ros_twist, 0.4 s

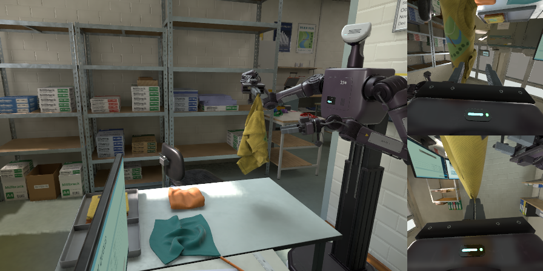R 557 -42 563, 17 96 -21, -98 18 0, 2. L 477 77 408, 87 -45 -21, 46 89 0, 50. Base. Camera 1134 1093 662, -26 -94 -24, -97 26 2

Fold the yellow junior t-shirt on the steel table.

right_twist: {linear: {x: 0.000, y: 0.000, z: 0.000}, angular: {x: 0.00, y: 0.00, z: 0.00}}
right_gripper: {position: 0.002}
left_twist: {linear: {x: 0.007, y: -0.013, z: 0.004}, angular: {x: 0.00, y: 0.00, z: 0.07}}
left_gripper: {position: 0.030}
cmd_vel: {linear: {x: 0.000, y: 0.000}, angular: {z: 0.000}}
